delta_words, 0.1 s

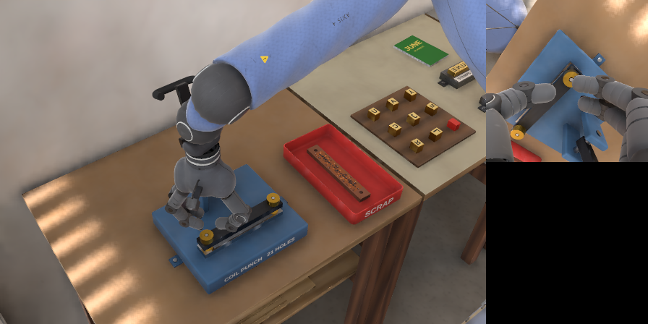R -73 850 680, 0 100 0, -96 0 28, 23, tips 0 -26 158, 15 15 157, -15 26 161. Camera 1779, -1 71 71, 100 1 0

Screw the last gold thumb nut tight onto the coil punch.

R right 27 up 43 near 12 ccw 17 open 34t500484511i500529519m500517515
